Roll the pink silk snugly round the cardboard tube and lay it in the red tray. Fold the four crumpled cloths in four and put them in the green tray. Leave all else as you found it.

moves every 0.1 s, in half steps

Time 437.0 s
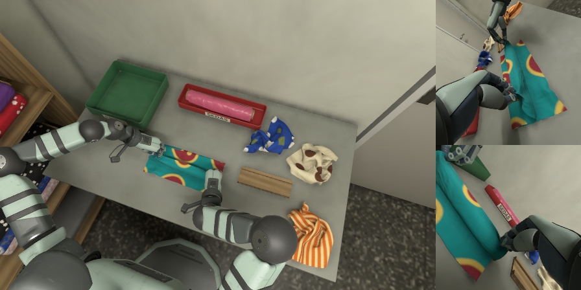C566 R493725321503592539508461592000t511537605i515543606m503542606r490539602e528637260 L441725342502600500400502503000t513463602i518451605m503453604r489456602e360659308

R512466534492500500500 L511468530e518494509
R514468535494500500500 L513468530500500498500
R514472535496500501500 L512472534
R515474537496500501500 L513476536
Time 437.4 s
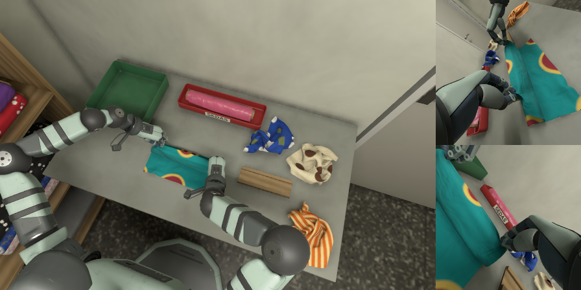C566 R496717330503594534508466594000t511537605i515543606m503542606r490539602e533636255 L444717351503600500400503503000t513463602i518451605m503453604r489456602e364657310

R515478539496500501500 L515478537
R517480539496500501500 L515480539
R517480539496500501500 L515478539
R515478539496500501500 L515478539
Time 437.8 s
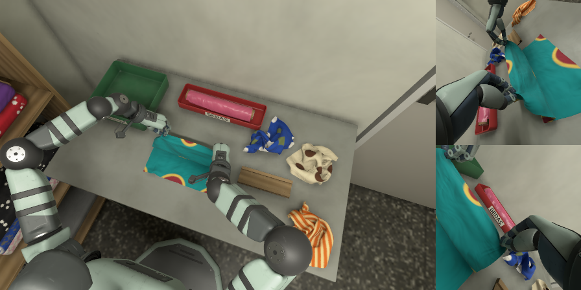C566 R500713339502595530508470595000t511537605i515543606m503542606r490539602e534637255 L447713360503600500400503503000t513463602i518451605m503453604r489456602e373654312

R515478539496500499500 L515478539
R515478539496500499500 L515478539
R514482535496500501500 L514482535
R512486526 L510488525
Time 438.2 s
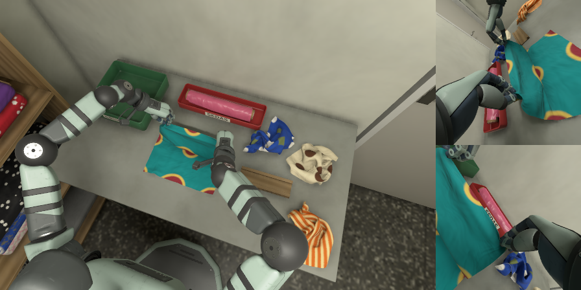C566 R503709348502596527508473596000t511537605i515544606m503542606r490539602e532637257 L450709368503600500400503503000t513463602i518451605m503453604r489456602e383653315

R503500503e504510507 L503500505
R493516478 L494514482
R489524464502500499500 L488524466
R487526462504500499500 L485526463
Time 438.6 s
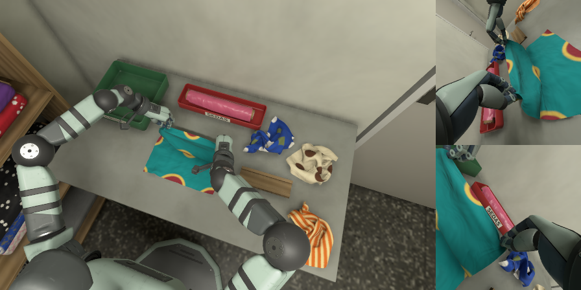C566 R501712343502596528508472596000t511537605i515544606m503542606r490539602e533638257 L449713364503600500400503503000t513463602i518451605m503453604r489456602e380654314

R487528462 L485528463
R489530462502500500500 L487528464
R489530462502500500500 L489528464e468520498
R488530460504500499500 L487528462
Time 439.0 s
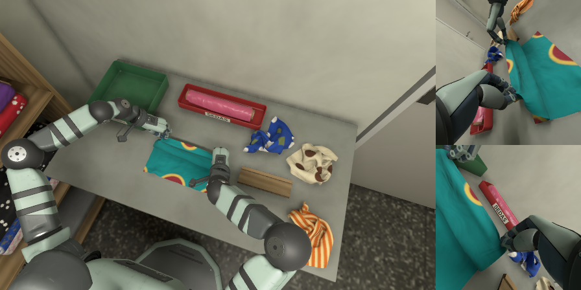C566 R498719336502595530508470595000t511537605i515543606m503542606r490539602e534639257 L446719357503600500400503503000t513463602i518451605m503453604r489456602e371657313

R488528460 L487528462
R488526460504500499500 L487526464
R488524460 L487524464
R486524457504500499500 L487522462500500502500
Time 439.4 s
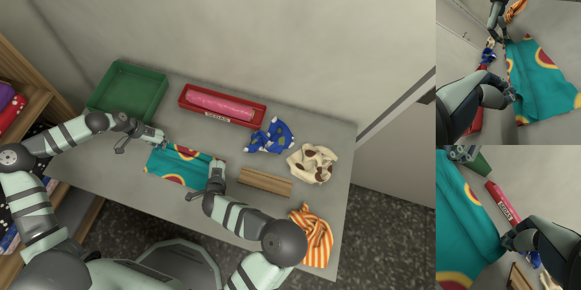C566 R496724328503595532508467594000t511537605i515543606m503542606r490539602e533639259 L443725350503600500400503503000t513463602i518451605m503453604r489456602e364660311

R487524455506500500500 L486522459
R487524455506502500500e482510522 L486522459501500502500
R486522457506502500500e470508527 L486522459
R488522458506500500500e453504531 L485522461500500502500
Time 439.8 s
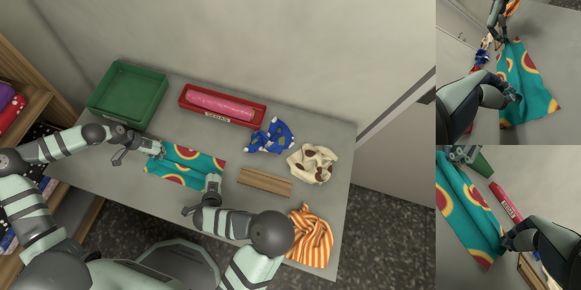C566 R492730318503593538508462592000t511537605i515543606m503542606r490539602e527641263 L440731340502600501400502503000t513463602i518451605m503453604r489456602e359662309

R488522460504500499500e437502536 L487520464500500502500
R489518464504500499500e422506538 L490518466500500502500
R493514471504500499500 L492514473500500502500
R495510480 L492510482
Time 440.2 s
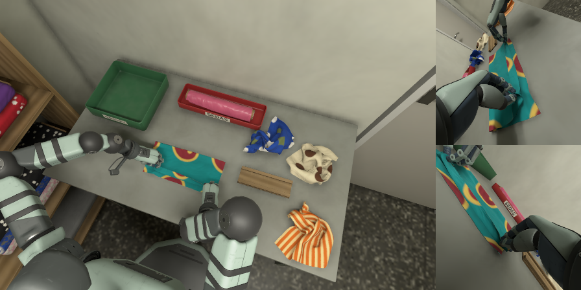C566 R490734311503591540507460591000t511537605i515543606m503542606r490539602e512641271 L437735334501600500400501503000t513463602i518451605m503453604r489456602e355664307

R497504489502502500500 L497504489
hold
hold
R503500497500500500500
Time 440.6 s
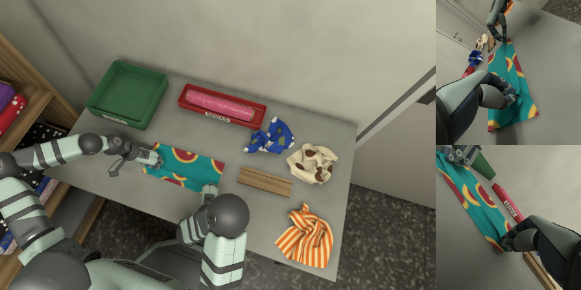C566 R490735311503591541508459591000t511537605i515543606m503542606r490539602e505642272 L437735333500600500400500503000t513463602i518451605m503453604r489456602e354664307

hold
hold
hold
R499500496t503515494i502490496m500496497r499501500 Lt501495498i499507498
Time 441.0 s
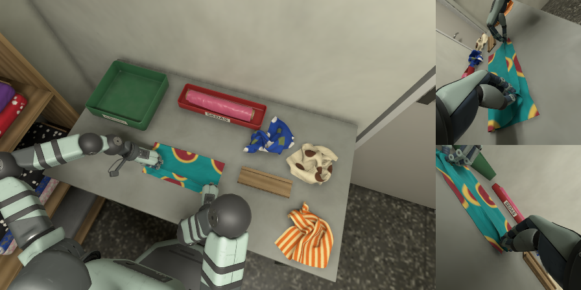C566 R490735311503591541508459591000t511537605i515543606m503542606r490539602e506641272 L437735333500600500400500503000t513463602i518451605m503453604r489456602e354664307

Rt502505498i502497499m500501499r499505500 Lt500501500i500504499m501500500r500498500
Rt501496500i501505501m500505500r500505499 Lt500506502i500501500m500499501r500496500
Rt500494500i500504500m501505500r500505499 Lt500506502m500499501
Rt500494500i500504499m501504500r500506500 Lt500506501
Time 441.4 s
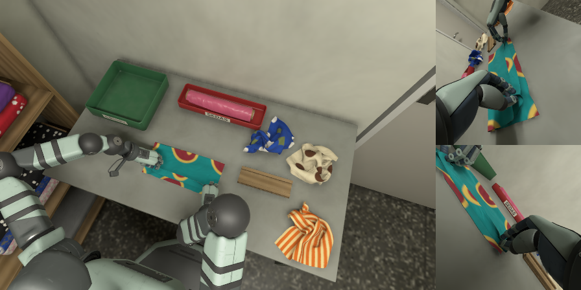C566 R490735311503591541508459591002t513533605i517547606m503547605r489544601e506642272 L437735333500600500400500503004t512468604i518452605m503452605r489452602e354664307

Rt500496500i501502499m500502500 Lt500503500
Rt500499500i500501500 Lt500501500
Rt500499500i500501500r500502500 Lt500501500i500498500m500498500r500498500
Rt500499500i500501500m500502500r500503500 Lt500502500r500497500
L501498496i500498500
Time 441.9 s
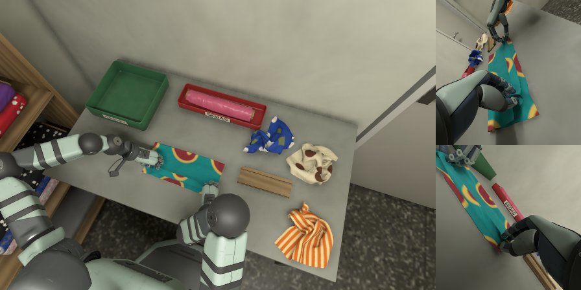C566 R490735311503591541508459591007t512530605i518549605m503549605r489549602e506642272 L437735333500600500400500503008t512471604i518451605m503450605r489450602e354664307

Rt500499500i500501500
Lt500502500i500498500m500498500r500498500
R499498496t500497500i500503500m500502500r500502500 Lt500503500i500497500m500497500r500497500
hold
Ri500502500
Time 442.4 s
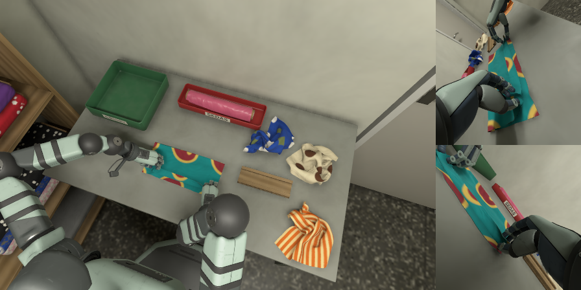C566 R490735311503591541508459591012t512527605i518552605m503551605r489552602e505641272 L437735333500600500400500503014t512474604i518447605m503447605r489447602e354664307

Lt500502500i500498500m500498500r500499500
Rt500498500i500502500m500502500r500502500 Lt500502500i500497500m500497500r500498500
L501498496i500498500m500498500
R500498494m500502500
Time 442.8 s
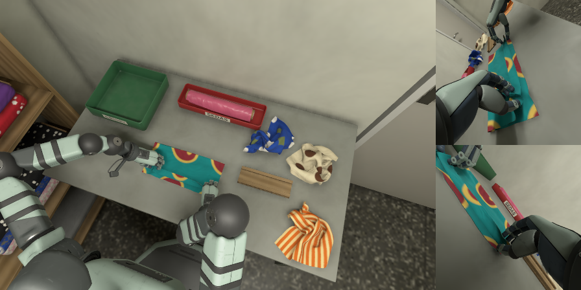C566 R490735310503591541508459591016t512525605i518554605m503554605r489554602e505641272 L437735333500600500400500503019t512476604i518445605m503445605r489445602e354664307

Lt501502500i500499500m500499500r500498500
Rt500497500i500502500m500503500r500503500 Lt501503500i500497500m500497500r500497500
L500496498
Ri500502500
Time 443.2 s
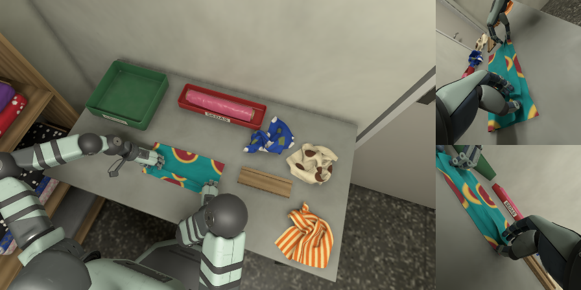C566 R490734310503591541508459591020t512523605i518555605m503556605r489556602e504641272 L437735333500600500400500503024t513479604i518442605m503442605r489442602e354664307

Rt501500500 Lt500502500i500499500m500499500r500499500
Rt501498500i500503500m500502500r500502500 Lt500503500i500498500m500498500r500497500
Li500498500m500498500
Rt500498500
hold
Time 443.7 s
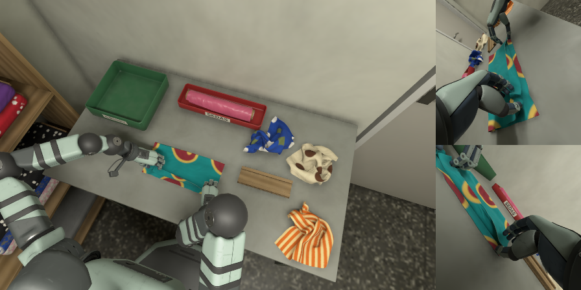C566 R490734310503591541508459591025t513521605i518559605m503558605r489559602e504641272 L437734333500600500400500503029t513481604i518440605m503440605r489439603e354664307

hold
R503492495494500500500t500498500i500501500m500502500r500502500 L497490497t500502500i500498500m500498500r500499500
R504482493487498501500t500499500m500501500r500501500 L488480497r500498500
R504472493483496502500t500496500i500504500m500504500r500504500 L484470498t500505500i500495500m500495500r500496500
